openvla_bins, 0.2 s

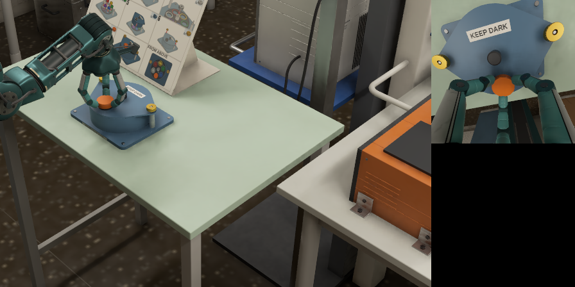R -276 -111 1800, -1 79 61, 3 61 -79, 36, tips 0 -26 152, 22 13 152, -24 14 152. Base. Camera 1979, 1 -79 -61

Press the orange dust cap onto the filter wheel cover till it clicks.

129 128 129 128 128 128 40 128 117 132 140 135 134 116 136 134 128 128 128
